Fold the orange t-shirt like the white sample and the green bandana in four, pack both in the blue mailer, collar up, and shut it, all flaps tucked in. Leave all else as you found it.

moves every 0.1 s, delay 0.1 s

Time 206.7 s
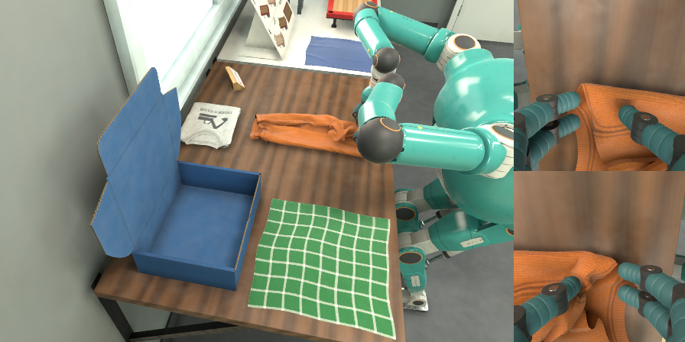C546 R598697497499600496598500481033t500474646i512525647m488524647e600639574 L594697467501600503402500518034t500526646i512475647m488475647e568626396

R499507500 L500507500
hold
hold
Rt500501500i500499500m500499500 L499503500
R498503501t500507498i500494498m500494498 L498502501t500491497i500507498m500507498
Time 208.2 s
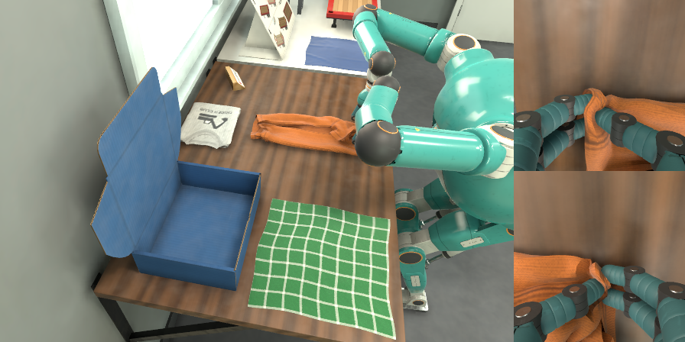C546 R596699498499600496598500481000t500496639i512509644m488508643e600642574 L591699467501600503402500518000t500505640i512491644m488490644e567628396

R496502501t500519489m500481491 L496502501t500480488i500520491m500520491
R497502501i500480490 L496503501
R497503501t500519488i500479490m500480490 L497503500i500520490m500521490
R496503501 L497503500t500479487
hold
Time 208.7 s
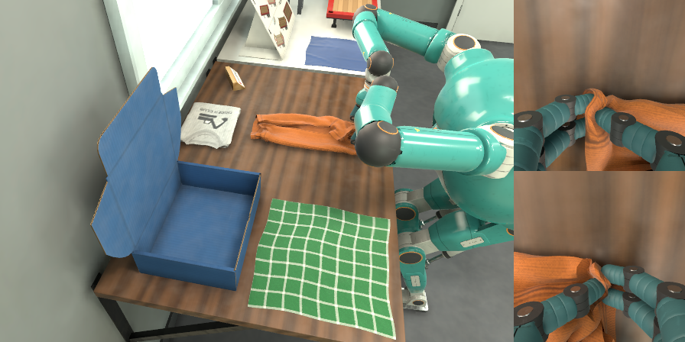C546 R595699498499600496598500481000t500496640i512509644m488508644e600642574 L590699467501600504402500518000t500505640i512491644m488491644e567628396

hold
Li500521490
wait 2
R498501500 L498502500
R498499500 L497500500
R497496501500500499500 L495497501
R496493501t500520488 L495493501500500499500
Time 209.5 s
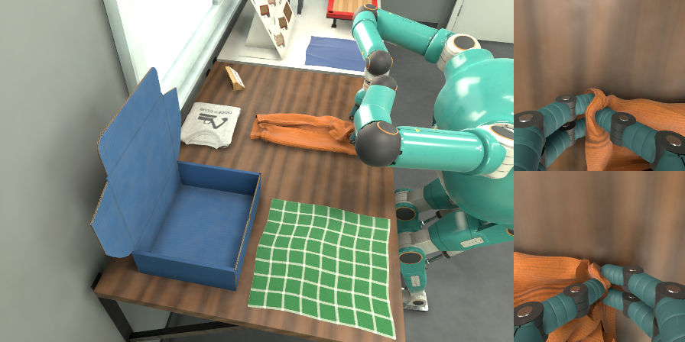C546 R594699498499600496598500481000t500496640i512509645m488508644e600642574 L589699468501600503402500518000t500505641i512492644m488491644e567628396

R494489501500500499500 L494489501m500521489
R493486501500500498500m500480490 L493486501499500499500e503490499
R492485501i500479489 L491485502499500498500m500521489
R491486502500500499500 L490485502
R490487502499500499500m500479490 L490486502500500499500
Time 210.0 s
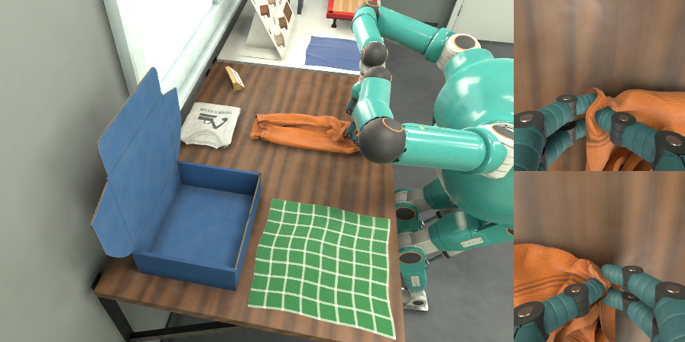C546 R590692499502600496598497481000t500496640i512509645m488508644e600638574 L585692468504600503402503518000t500505641i512492645m488491644e569624395

R490487502499500498500t500521487 L490487502500500499500
R489487502e501491499 L489487502500500499500e501498499
R488487502500500499500i500478489m500479489 L488487502500500499500e502495500
R487487502500500499500 L487488503500500498500e501496501
R487488503i500478488 L487488503
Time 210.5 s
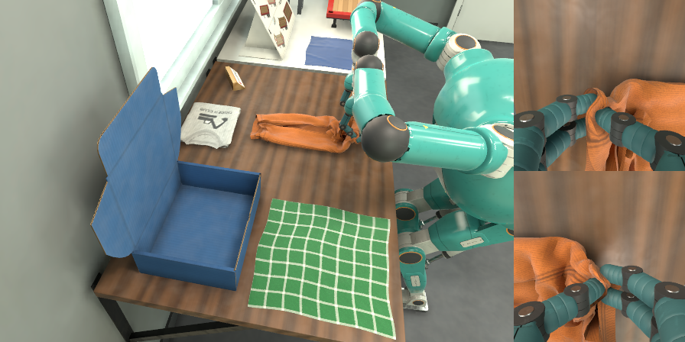C546 R584685500505600495598494481000t500496641i512508645m488508645e601635574 L579685469506600503402506519000t500505641i512492645m488491644e569623394

R487489503500500499500t500522486 L486488503499500499500
R487489502500500498500i500478488 L486489503
R486488502 L486489503500500499500
R486489503500500499500 L487489502500500499500
R487489502500500499500 L486488502500500499500
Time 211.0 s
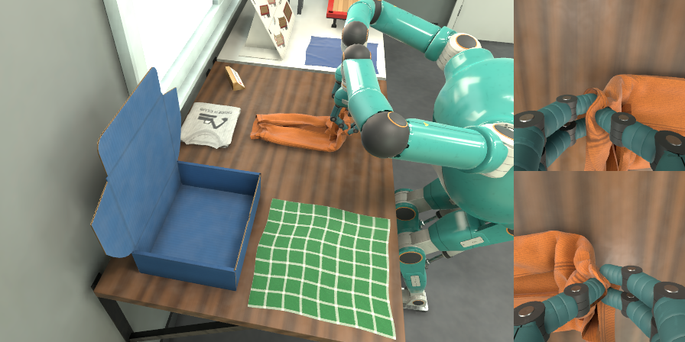C546 R577679501507600495598492481000t500496641i512508645m488508645e600633572 L572679471509600502402508519000t500505641i512492645m488491644e569622396

R487489502500500499500 L486488503500500499500
R486489502500500499500 L487489503499500499500
R486489503500500499500 L487489503499500499500
R487489503500500499500 L486488503500500499500
R487489503500500499500 L486488502500500499500
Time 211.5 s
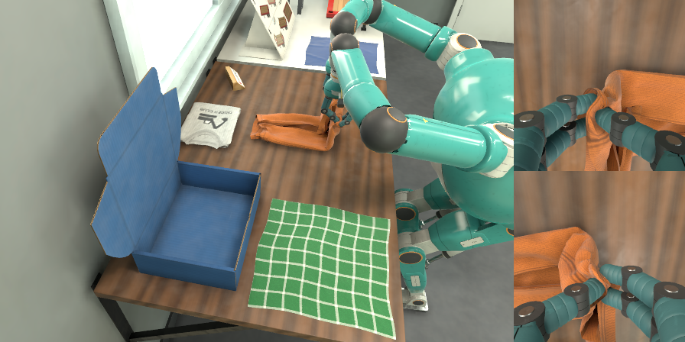C546 R569672503510599495598489481000t500496641i512508645m488508645e599631569 L564672472511599501402511519000t500505641i512492645m488491644e569620399

R487489502500500499500 L487489502500500499500
R487488502500500499500 L487489503500500498500
R487488502499500498500e498491492 L487488503
R487489503e500489494 L487488502499500499500
R487489503500500499500e500486492 L487489503499500499500
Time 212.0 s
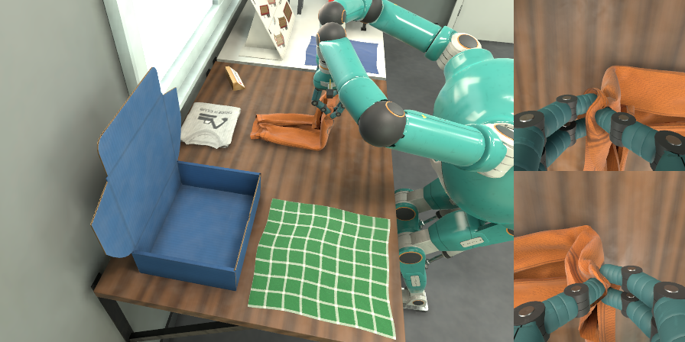C546 R563666504513599493597486481000t500496641i512508645m488508645e597629566 L558666474514599501403513519000t500505641i512492645m488491644e569619402

R487489502e499488491 L486489503499500499500
R488490502500500499500e498492491 L487489502500500499500
R488491502500500499500e498493491 L488490503500500499500
R490492502500500499500e499492492 L490492502
R492493502500500499500e500491493 L492493502500500499500
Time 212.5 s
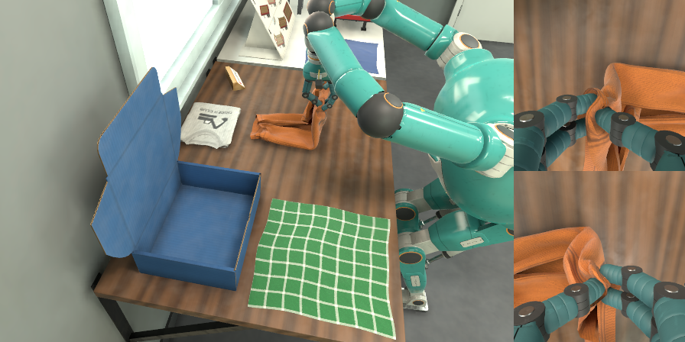C546 R556661505515599493597484482000t500496641i512508645m488508645e597623561 L551660475517599500403516519000t500505641i512492645m488491644e569618407

R495496501e500494495 L494495501
R497497501 L496497501
R498498500 L498499500
hold
hold
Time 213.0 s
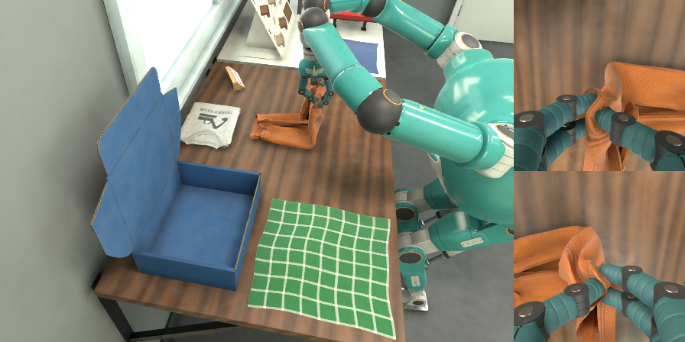C546 R554659506516598493597483482000t500496641i512508645m488508645e597621559 L548659475517598500403517519000t500505641i512492645m488491644e569618410

L500500500
hold
R501500500 L501500500
R503500500 L502500500 B502500500
R505500500 L504500499 B504500500
R505501500 L506500499 B507501500
R507501499 L508500499 B509501500
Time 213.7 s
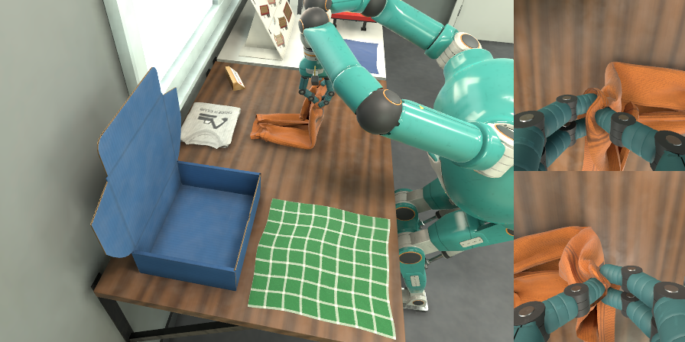C546 R555659506516599493597483481000t500496641i512508645m488508645e596621560 L549659475517599500403517519000t500505641i512492645m488491644e568618409

R510500498 L509500498 B510500500
R512500498 L511500498500500499500 B512500500
R513500499 L514500499 B513500500
R513500498 L514500498 B514500500
R515500497 L514500497 B515500501
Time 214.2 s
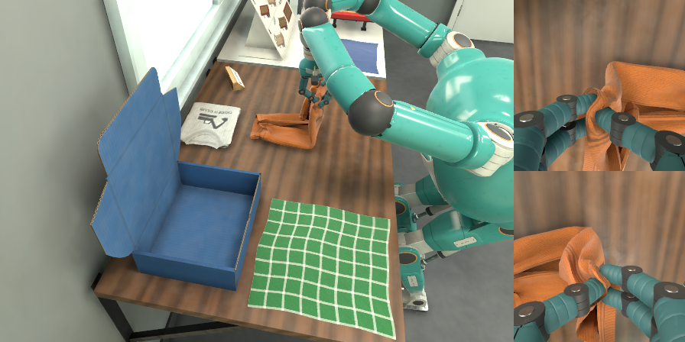C546 R554659506516599493597483481000t500496641i512508645m488508645e592621564 L549659476518598500403517519000t500505641i512492645m488491644e563617407

R516499498e505496507 L515500497e503495493 B516500501
R515500498e505496506 L515500498 B516501500
R515500498e504497505 L515500498 B516501500
R515500497e504499506 L515500497 B515500500
R514500498e504498505 L514500497 B514500500
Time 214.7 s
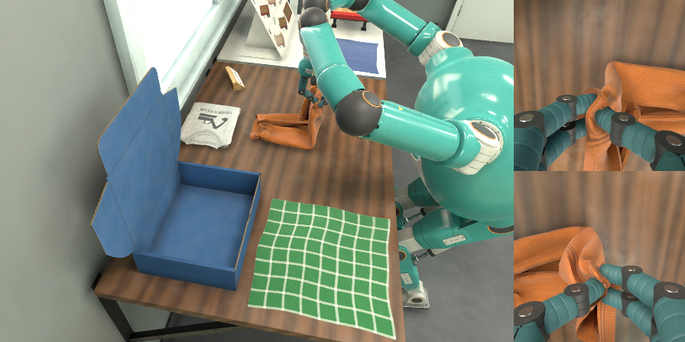C546 R554659506516599494597483482000t500496641i512508645m488508645e586619569 L548659475518598500403517518000t500505641i512492645m488491644e556615405

R514500499 L514500498 B513500500
R512500499 L512500498 B512500500
R510499498 L510499498 B511500501
R509500499 L508500499500501500500 B509501501
R507500499 L506500499 B507500500
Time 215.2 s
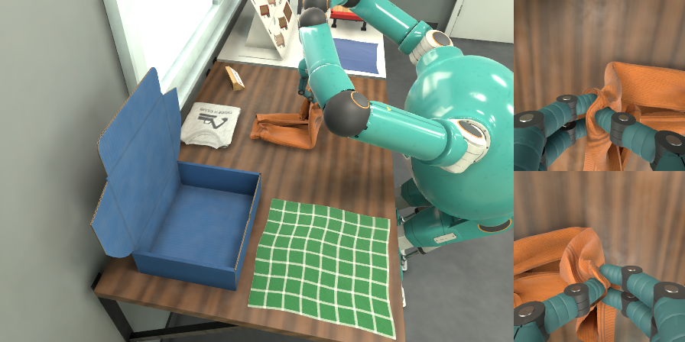C546 R554659506516599494597483482000t500496641i512508645m488508645e581619572 L548659476518598500403517518000t500505641i512492645m488491644e550615404

R505500499 L505500499 B505500500
hold
hold
hold
hold
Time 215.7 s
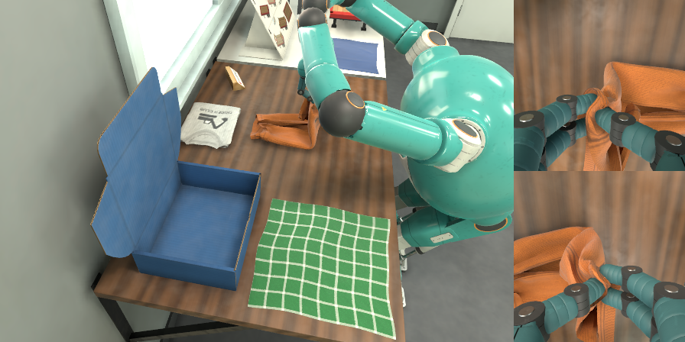C546 R554659506516599493597483482000t500496641i512508645m488508645e579618573 L548659476518598500403517519000t500505641i512492645m488491644e548614403

R500500500 L500500500
hold
hold
R500500500
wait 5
R499501500 L499501500
R497501501 L497502501
R495502501500500499500 L495503501500500499500
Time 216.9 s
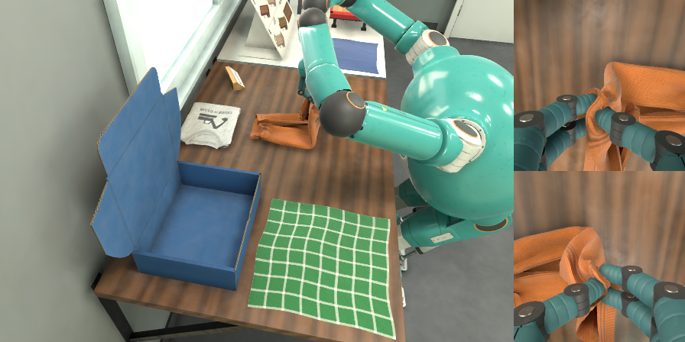C546 R554659506516599493597483482000t500496641i512508645m488508645e579619573 L548659476518598500403517519000t500505641i512492645m488491644e548615404

R494504501 L494504501
R492506501500500499500 L492505501500500499500
R490506502500500498500 L489506502499500499500
R488507502499500498500 L488507502499500498500
R487508502499500498500 L487508502
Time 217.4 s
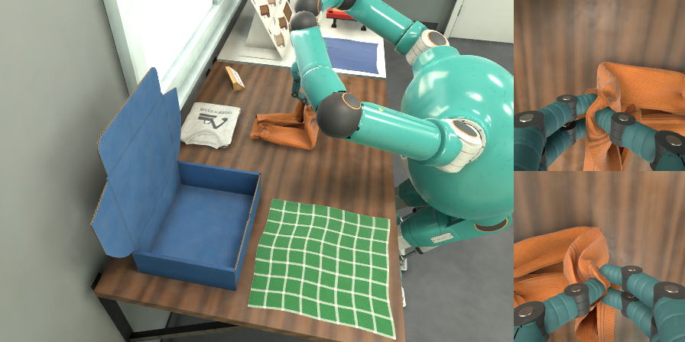C546 R550662507519598493596480482000t500496641i512508645m488508645e577621572 L544661476520598500404520519000t500505641i512492645m488491644e547616405

R486508503500500498500 L487509502500500498500
R486508503500500498500 L487509502500500498500
R487508502 L487508503500500498500
R487508502500500499500 L487508503
R487509502500500498500 L487509502499500499500
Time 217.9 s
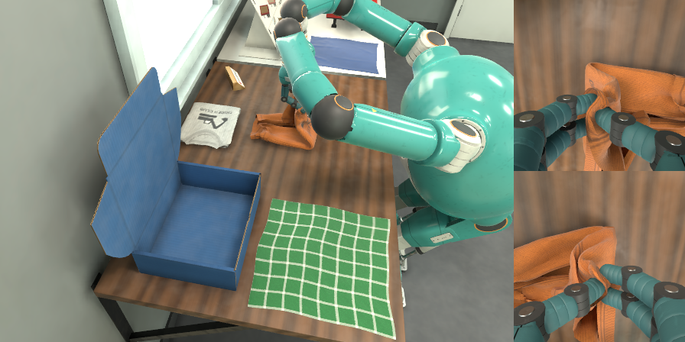C546 R542666508522597492596477482000t500496641i512508645m488508645e575624570 L537666478524597500405523519000t500505641i512492645m488491644e545620408

R487509502499500498500e496504495 L487509502499500498500
R487509503499500498500e496504495 L487509503
R488508502e496503494 L488509503500500499500
R488509502500500499500 L488509502500500499500
R488509502 L487509502500500499500
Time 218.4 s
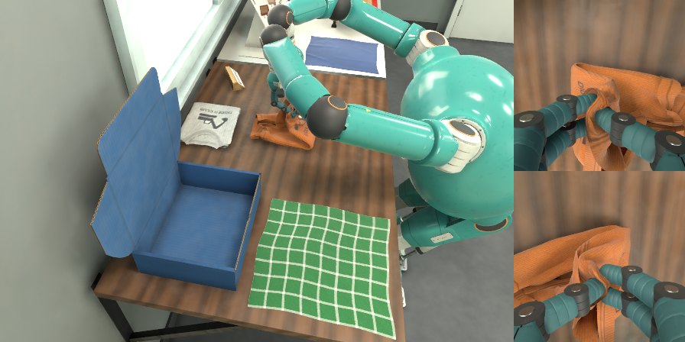C546 R535671509526596491595473482000t500496641i512508645m488508645e572627567 L530671479527596499405527519000t500504641i512492645m488491644e543624412

R488510503500500499500 L487509503500500499500
R488510503 L488510503
R488509502500500499500 L488510502500500499500
R488509501 L488510502
R488510502500500499500 L488510502499500499500
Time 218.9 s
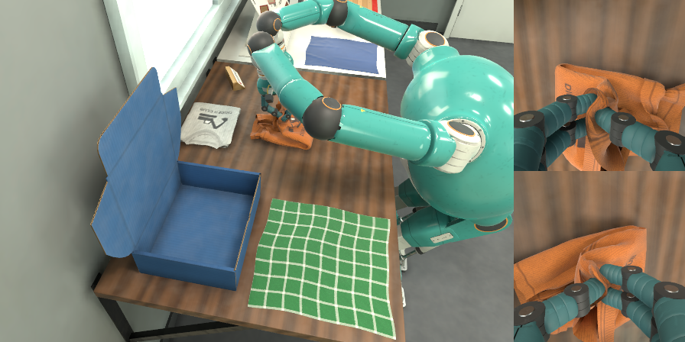C546 R529676510528596491594471482000t500496641i512508645m488508645e570630563 L523676480529596498406529519000t500504641i512492645m488491644e542627416

R488510503500500499500 L488509503
R488510503500499499500 L489510503500500499500
R488509502 L488510502500500499500
R488510501500500499500 L488510502
R488510502 L488509502500500499500
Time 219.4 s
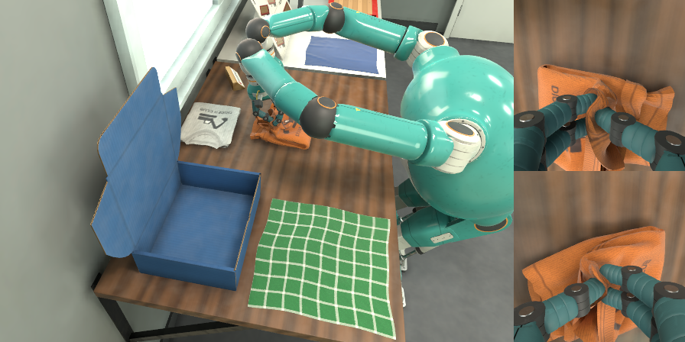C546 R522681512530595491594469483000t500496641i512508645m488508645e567634558 L517681481531595498407531518000t500504641i512492645m488491644e541631422

R488510503500500499500 L488510503
R488509503 L488510503
R488509502 L488509502
R488509502 L488509502
R488509502 L488510502
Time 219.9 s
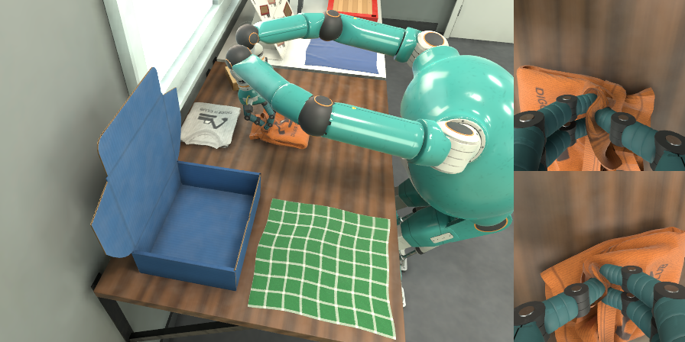C546 R516686513531595491593468483000t500496641i512508645m488508645e564638552 L510686482532595498407532518000t500504641i512492645m488491644e541635428

R488509502500500501500 L488510503500500501500
R488509502 L488508503
R489508502500500501500 L490508502500500501500
R492507501 L492507501
R494505501 L493505501
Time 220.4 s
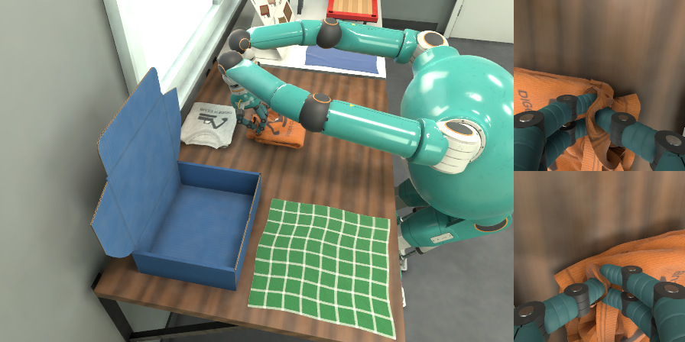C546 R510691514531595491593468483000t500496641i512508645m488508645e562641544 L504691484531595498407531518000t500504641i512492645m488491644e542638435

R495503501 L495503501
R497502501 L497502501
hold
hold
hold
hold
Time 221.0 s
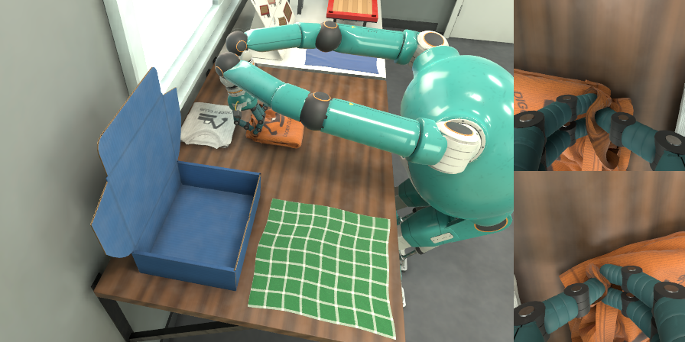C546 R508692514530595491593469483000t500496641i512508645m488508645e562642541 L502692484531595498407531518000t500504641i512492645m488491644e542640439

hold
Rt500519489i500480490m500481491 Lt500480488i500519490m500520490
Rt500514492i500484492m500485493 Lt500483491i500517492m500518492
Rt500512494i500486493m500487494 Lt500484491i500516492m500517492
Rt500506498i500491496m500492497 Lt500491496i500510496m500511496
Rt500494502i500501499m500502500 Lt500504502i500499500m500500499
Rt500488504i500507501m500507501 Lt500511504i500493501m500494501
Rt500487504i500507501m500508501 L500501500t500513504i500492501m500493501
Rt500489503 Lt500511503i500493501
Ri500505501m500505501 Lt500507501i500495501m500495501
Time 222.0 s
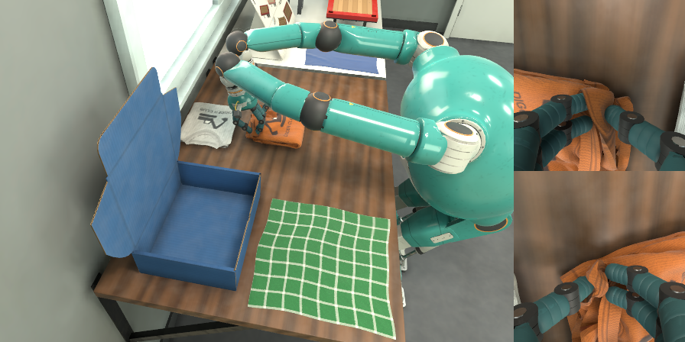C546 R508692514530595491593469483012t500485645i512514646m488514646e562642541 L502693484531595498407531518013t500515645i512486646m488486646e542640439

Ri500503500 Lt500503500
Rt500499500
hold
Rt500498500i500503500m500503500 Lt500502500i500497500m500497500
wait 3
Rt500497500i500503500m500504500 Lt500503500i500497500m500497500
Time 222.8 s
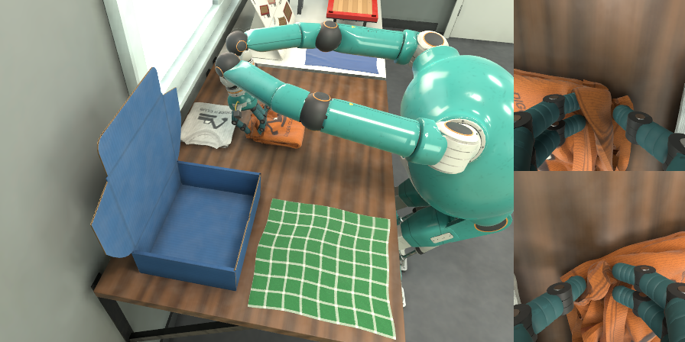C546 R508692514530595491593469483024t500479646i512520647m488520647e562642541 L502693484531595498407531518025t500521646i512480647m488480647e542640439

Rm500503500
hold
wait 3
R499499500500500501500t500499500i500502500m500502500 L500499500t500501500i500498500m500499500
R499496500500500502500 L499496500500500502500
R499492500501500503500t500497500i500504500m500504500 L499492500501500503500t500503500i500496500m500497500
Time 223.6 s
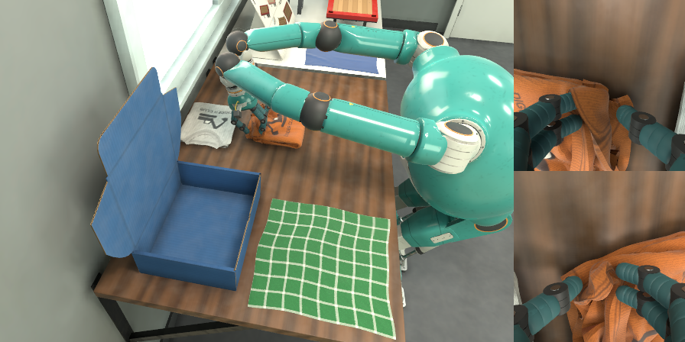C546 R508692514529595491594469483031t500476646i512523647m488523647e562642541 L502692484531595498407531518031t500525646i512477647m488477647e542640439

R500489500501500505500i500503500e502489513 L500488499501500505500i500497500
R500486501501500506500t500496500i500503500m500504500e505485517 L500486499501500506500t500504500i500496500m500496500
R501485501501500507500i500502500 L500484499501500507500i500498500
R502485501502500507500 L501484500501500507500
R503485501502500506500 L503486498501500506500
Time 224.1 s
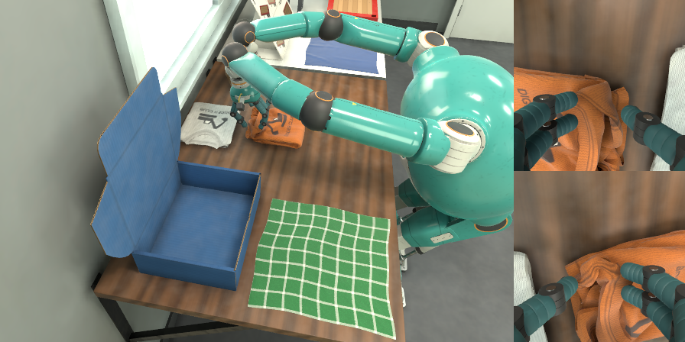C546 R508685515519598493596480483039t500471646i512527647m488528647e564636548 L502685484520598499404520519039t500529646i512472647m488472647e541634432

R505486501502501506500 L505486497501500507500
R508487501502500507500 L508486497500500507500
R511486501502500507500 L510486497500500507500
R513486502502500507500 L512487496500500507500e503485481
R513488502502500506500 L512488495501500507500e503486481
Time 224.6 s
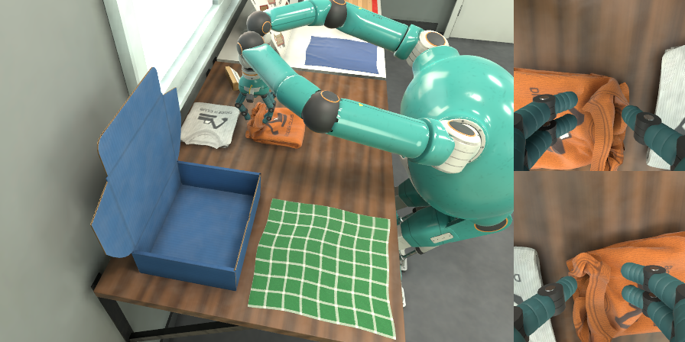C546 R512678515506600497598493481040t500471646i512528647m488528647e568630558 L506678482507600500402507519040t500529646i512472647m488472647e542628422

R511491501502500505500 L510490495501500505500e503489485
R508495501 L507494496500500503500
R504497500501500501500
L501499500
hold
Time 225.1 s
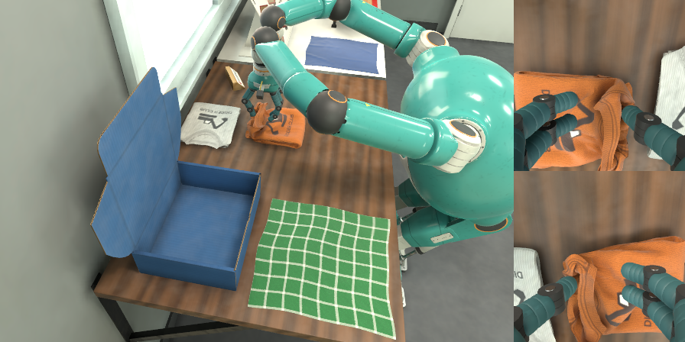C546 R516674516500600500598500481040t500471646i512528647m488528647e571626564 L509674481500600500402500519040t500529646i512472647m488472647e543623415

hold
Ri500501500 Li500499500
R500501500500500501500t500498500i500502500m500502500 L500501501500500501500t500502500i500497500m500498500
R500501499500500503500 L500501502501500503500
R500501499500500504500t500497500i500503500m500503500 L501501503501500504500t500504500i500496500m500496500
R500502499501500504500t500497500i500504500m500503500 L501501503501500505500
R500503499501500505500t500497500m500503500 L501503503501500505500t500503500i500497500m500496500
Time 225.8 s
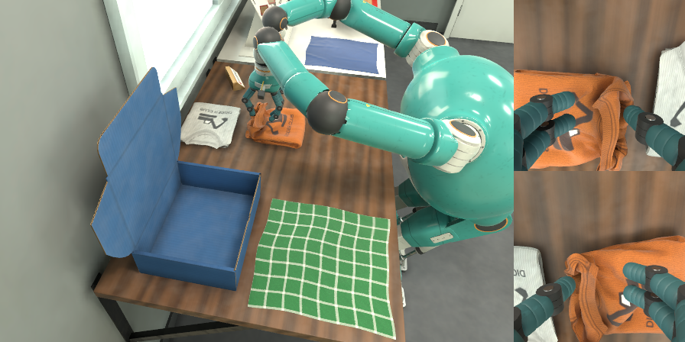C546 R516675516496600500598504481044t500469646i512530647m488530647e572626565 L509675481496600501402496519045t500531646i512470647m488470647e543622415

R500505498501500506500t500496500i500504500m500504500 L501505504501500506500t500504500i500496500m500496500
R500506498501500507500 L501506504501500506500m500496500
R500507499501500507500t500495500i500505500m500505500 L501507503502500507500t500505500i500495500m500495500
R500507499501500507500 L500508502502500507500
R499508499502500506500t500494500i500506500m500506500 L500508502501500506500t500505500i500495500m500495500
